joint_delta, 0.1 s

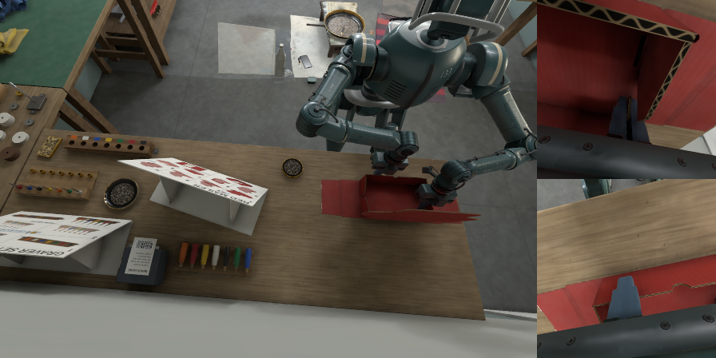R joints 96 31 -97 117 -90 83 -94, 374 -72 64, 5 1 -100, -1 100 1, 0. L joints 72 34 -80 107 56 -88 71, 491 111 17, 35 1 -94, 0 100 1, 3. Torso joints 302. Base. Camera 773 -484 906, -38 -1 -93, -7 100 2

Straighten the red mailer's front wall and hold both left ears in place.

R497498498487496499490500 L486512462542408521548501 T501 B500500500
